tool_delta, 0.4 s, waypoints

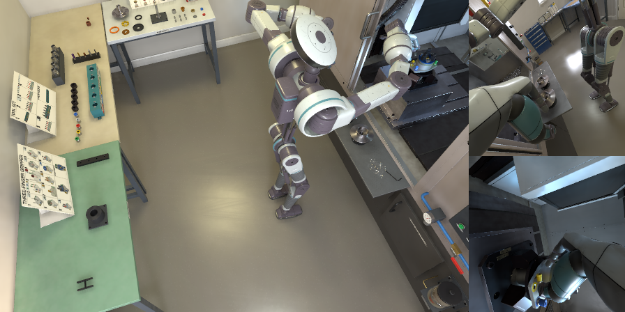R 1025 1493 1644, 39 77 -50, 76 3 65, 24, tips 21 27 153, 22 89 155, 9 54 93. L 532 1592 1706, 4 100 3, -34 -1 94, 19, tips 22 -31 153, 23 -85 155, 9 -55 93. Base. Camera 1805, -4 84 53, 100 5 0

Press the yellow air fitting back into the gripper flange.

R502501502506500507501t500500500i500500500m500500500 L500500500500501500499t500500500i500500500m500500500 B499500500
